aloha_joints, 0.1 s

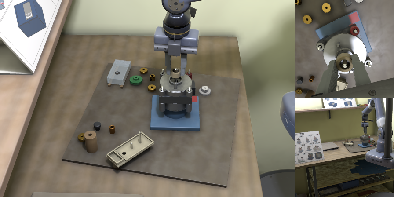R joints 27 29 90 0 61 -87, 445 -193 172, 0 0 -100, -87 49 0, 27. Torso joints 476. Camera 823 742 942, -23 -72 -65, -95 32 -2
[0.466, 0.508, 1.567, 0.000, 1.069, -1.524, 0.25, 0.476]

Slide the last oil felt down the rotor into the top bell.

[0.467, 0.516, 1.574, 0.000, 1.054, -1.525, 0.00, 0.476]
